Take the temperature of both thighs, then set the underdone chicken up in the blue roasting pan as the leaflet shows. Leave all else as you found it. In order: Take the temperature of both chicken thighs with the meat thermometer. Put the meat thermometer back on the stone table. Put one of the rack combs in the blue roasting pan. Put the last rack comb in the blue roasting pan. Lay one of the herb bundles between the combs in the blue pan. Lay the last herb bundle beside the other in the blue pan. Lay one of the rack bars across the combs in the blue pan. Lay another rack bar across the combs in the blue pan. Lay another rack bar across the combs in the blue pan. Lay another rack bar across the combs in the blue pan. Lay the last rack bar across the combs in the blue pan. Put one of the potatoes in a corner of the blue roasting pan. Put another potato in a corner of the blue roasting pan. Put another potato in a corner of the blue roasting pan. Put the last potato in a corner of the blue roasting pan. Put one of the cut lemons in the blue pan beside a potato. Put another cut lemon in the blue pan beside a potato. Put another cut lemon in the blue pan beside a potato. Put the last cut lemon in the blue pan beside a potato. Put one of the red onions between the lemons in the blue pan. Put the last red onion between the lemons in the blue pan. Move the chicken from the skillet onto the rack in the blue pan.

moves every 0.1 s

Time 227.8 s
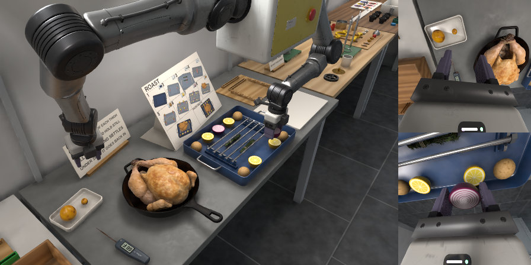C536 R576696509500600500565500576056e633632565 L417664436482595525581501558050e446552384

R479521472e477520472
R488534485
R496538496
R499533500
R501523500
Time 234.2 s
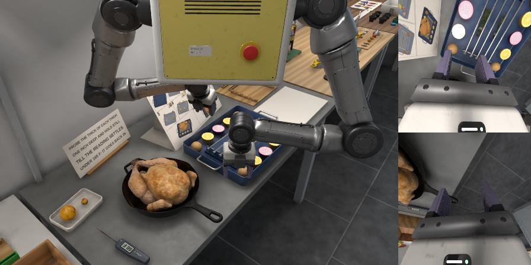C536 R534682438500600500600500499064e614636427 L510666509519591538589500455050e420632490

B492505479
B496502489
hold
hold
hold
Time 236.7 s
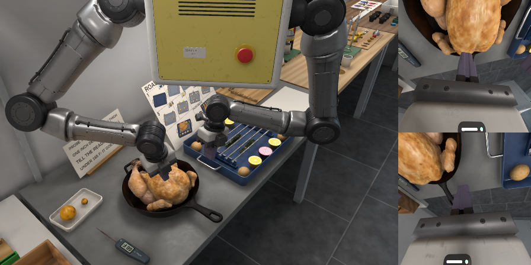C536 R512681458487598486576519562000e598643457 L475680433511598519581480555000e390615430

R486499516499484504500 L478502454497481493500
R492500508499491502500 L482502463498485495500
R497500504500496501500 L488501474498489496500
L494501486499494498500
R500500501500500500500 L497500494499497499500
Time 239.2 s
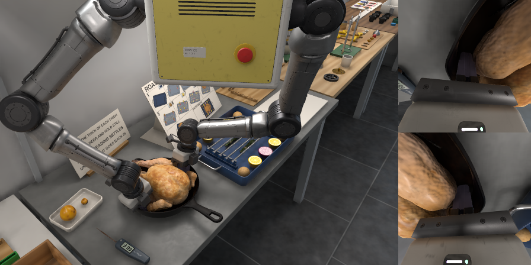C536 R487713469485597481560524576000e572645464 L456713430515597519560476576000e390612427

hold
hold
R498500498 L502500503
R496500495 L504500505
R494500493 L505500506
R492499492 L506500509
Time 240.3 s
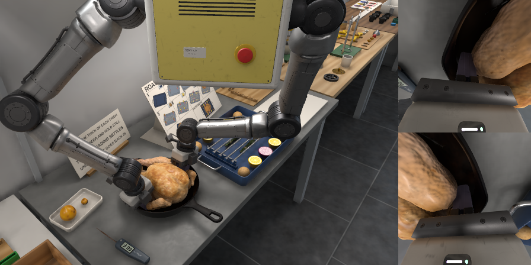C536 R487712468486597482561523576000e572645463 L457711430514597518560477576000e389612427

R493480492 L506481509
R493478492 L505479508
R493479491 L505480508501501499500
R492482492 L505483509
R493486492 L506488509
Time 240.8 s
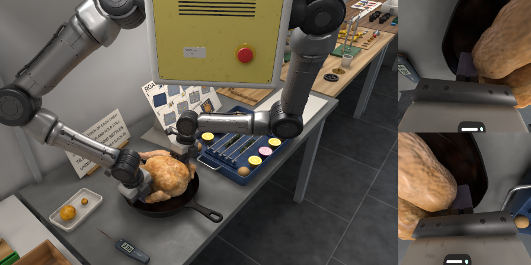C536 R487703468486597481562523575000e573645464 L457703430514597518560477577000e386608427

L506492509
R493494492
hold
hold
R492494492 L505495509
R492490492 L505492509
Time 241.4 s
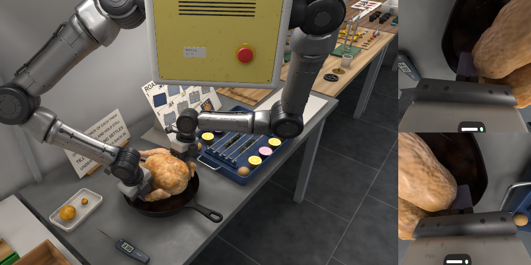C536 R487701468486597481562523575000e574645464 L457701430514597518560477577000e385607427

R492486492 L506488509
R495483493500499502500 L507485510
R503482496500503502500 L511484517501505499500
R513483499500508501500 L516484525501510499500
R521487503500512501500e526500494 L521489533501514498500
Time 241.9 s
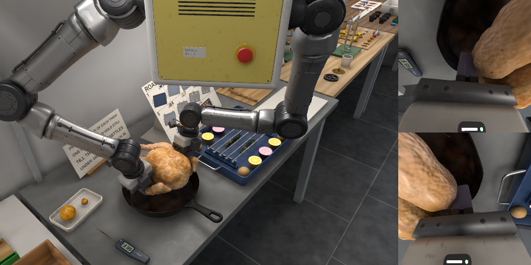C536 R490696469485597482565523573000e578645463 L458695432514597517563478574000e383606429

R525491504500513502500 L524492536501516498500
R525493505500514502500 L525494538502516498500
R524493504500514502500 L525494538501517498500e507517528
R522494504500514502500 L526495538501517498500e509518531
R522494505500514502500 L527495538501517498500e510518530
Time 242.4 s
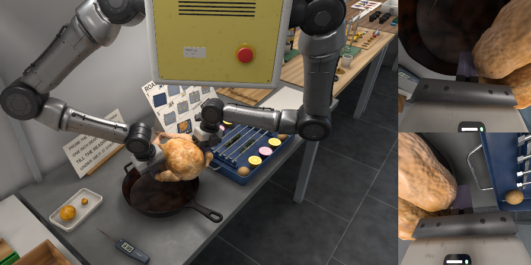C536 R508693475481597487583523550000e595644458 L467693449519598512582478552000e385612442

R521493505500514502500 L529494538501517498500e512519530
R520493506500514502500 L529494538501517497500e514519531
R518493507501514502500 L530494539501517497500e515518532
R517493508501514502500 L530494538501517497500e518517533
R517494508501514503500 L532493538501517498500e520517535
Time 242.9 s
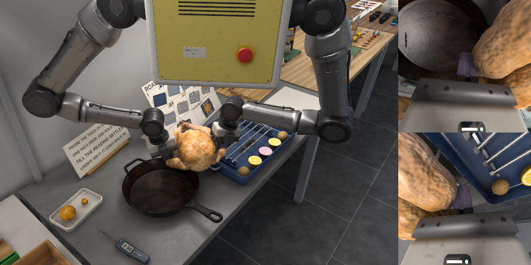C536 R522692480479597493594522527000e609640452 L476693465521598507593478530000e390620457

R517494508501514503500 L533494537501517498500e522517536
R516494509501514502500 L534495537500517497500
R514495510501514502500 L534495537500517497500
R513495511501514502500 L534495537500517497500
R513495512501514502500 L536495537500517497500
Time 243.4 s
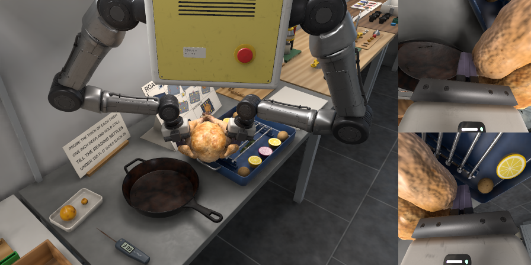C536 R537692485477597500597522497000e618636445 L488692486522598500598478499000e400626475

R513496513502514502500 L538496536500517497500
R513496514502514502500 L538496536500517498500
R512496514502514502500 L539496535500517498500e535504540
R511496516502514502500 L539496534500517498500
R510496517502514502500 L540496534499517498500
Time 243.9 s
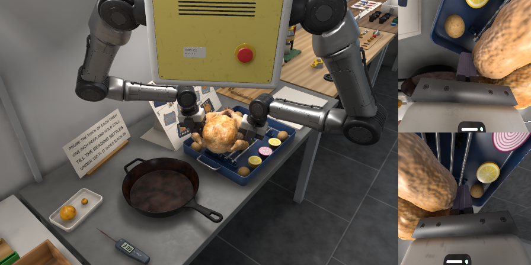C536 R549693491478597506592523469000e623633440 L502693505521598494593478472000e415628494

R510496518502514501500 L540496533499517498500
R511496519502514501500 L541496532499517498500
R511497520502514501500 L542496532499517498500
R511497521502514501500e500500502 L543497531499517498500
R510499521502513501500e499501503 L542499529499516498500
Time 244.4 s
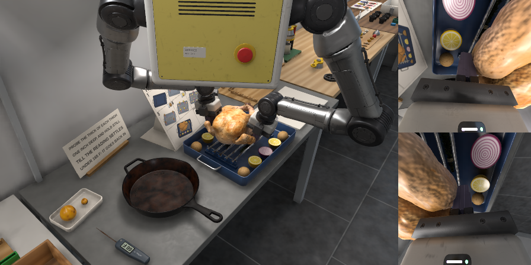C536 R557693497480597511582523447000e626631437 L516693522519597488583477449000e434626509

R505505518502510500500e495504504 L534505520500512498500
R500511514502506500500e492506503 L525511510500508498500
R495515509 L516515500
R494515508 L513515496
R494512508 L511512494
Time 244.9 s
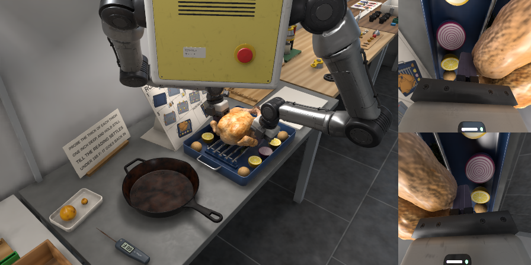C536 R562701501482597515573523436000e624632437 L525701532517597485575477438000e446626513

R493508507 L511508494
R493504507 L510504494
R493501507 L511501494
L510501494
hold
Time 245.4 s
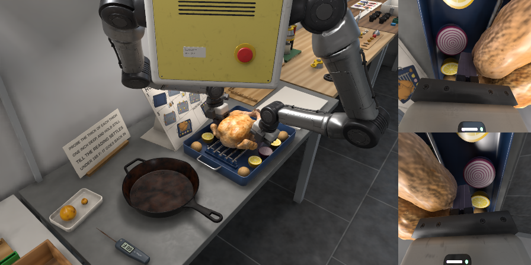C536 R562704501482597515573523436000e623633437 L525704532518597485575477438000e447627512

L510501494499501499500
hold
hold
R498499503501498500540 L505500498499501499540
R503498498501498500540 L500499502499501499540
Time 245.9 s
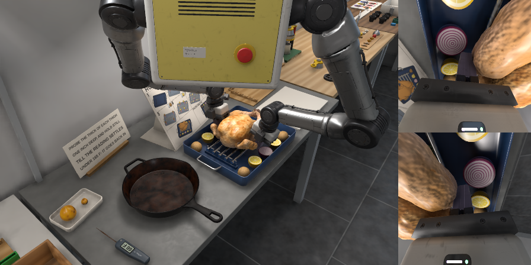C536 R562704501482597515573524436000e623633437 L525704532518597485574476437000e447627512

R508493494501498500540 L494494507499501499540
R512486491501498500540 L490488511500500500540
R511478492501499500539 L489479510500500500540e485489510
R510471492 L491471508500500500537
R508464492 L491463507
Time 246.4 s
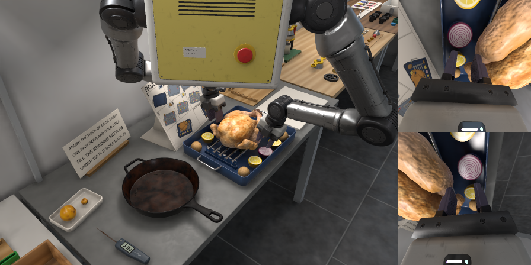C536 R567694497482597516574524437042e630628433 L521694537519597485574476437035e441623515

R508459492 L492458507
R508455494e522481500 L492455507
R508454494 L492454507
R507462495 L494462506
R504474496 L496474503
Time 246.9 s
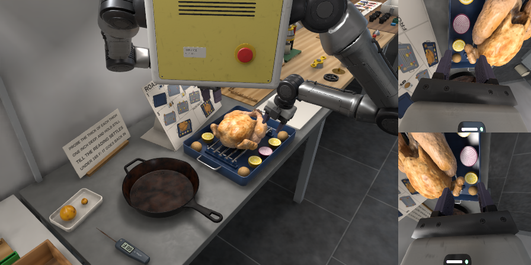C536 R571673494482597516574524437050e640619432 L517673540519597485574476437050e432616520

R502487497 L498487501
hold
hold
hold
hold
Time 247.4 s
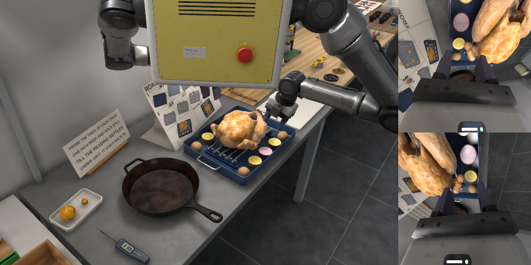C536 R571671493482597516574524437050e641618432 L516670540519597484574476437050e431614521

hold
hold
hold
hold
hold
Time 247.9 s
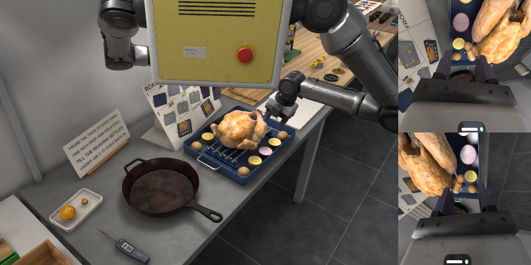C536 R571671493482597516574524437050e641618432 L517671540519597484574476437050e431614521

done
